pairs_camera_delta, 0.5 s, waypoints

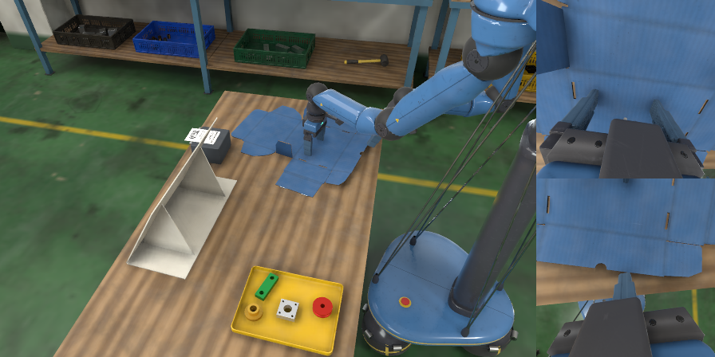R 382 -131 1562, -30 59 75, 19 -73 66, 0. L 174 -128 1604, 3 72 69, 51 -60 61, 94. Base. Camera 1027, -4 -73 -69

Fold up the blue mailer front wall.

R: position x=+7 y=+13 z=+12 rotation rx=-2.7 ry=+5.9 rz=-8.2 | L: position x=+1 y=+10 z=+10 rotation rx=-0.5 ry=-1.0 rz=-2.0 grip=+1 | base forward=+0 left=+0 turn_left=+0.0
